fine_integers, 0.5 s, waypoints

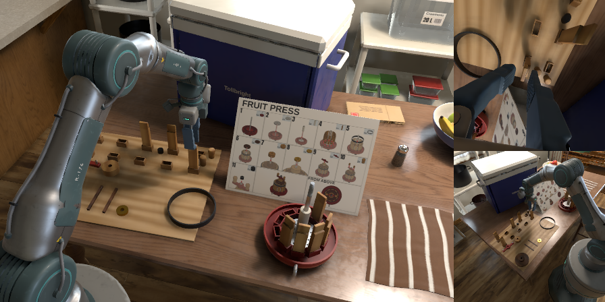R 623 -212 911, 0 0 -100, 99 -13 0, 27. Base. Camera -299 -365 1706, 74 4 -67, 7 -100 2
62339,-21160,91071,-23562,-20708,17,2667,0,0,0

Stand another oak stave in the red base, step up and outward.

62111,-21045,85496,-23520,-20850,105,2667,-13,-7,0
